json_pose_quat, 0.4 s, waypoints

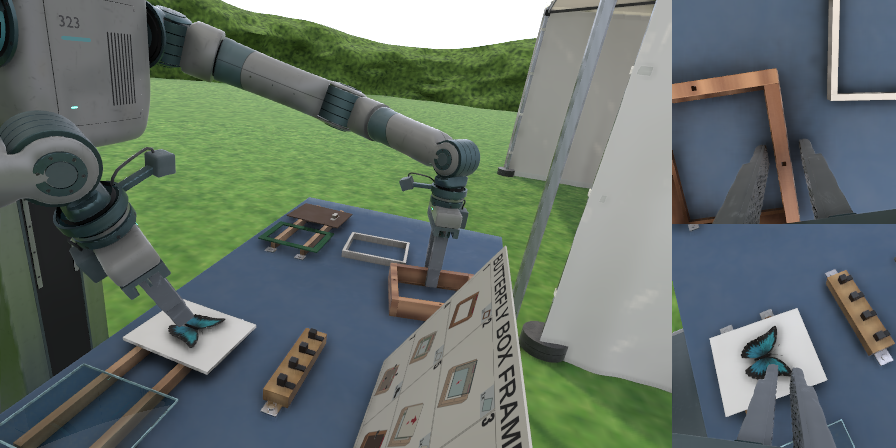R 446 -219 99, 12 48 -87, 86 -49 -15, 14. L 752 213 21, 0 0 -100, -21 98 0, 35. Base. Camera 769 -613 434, -26 89 -37, 94 32 10
{"right": {"position": [0.446, -0.219, 0.099], "rotation": [0.186, -0.846, -0.469, -0.172], "gripper": 0.014}, "left": {"position": [0.752, 0.213, 0.021], "rotation": [0.000, -0.107, 0.994, 0.001], "gripper": 0.035}, "base": [0.000, 0.000, 0.000]}

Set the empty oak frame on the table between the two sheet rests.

{"right": {"rotation": [0.185, -0.846, -0.469, -0.173]}, "left": {"position": [0.753, 0.213, 0.021], "gripper": 0.000}}
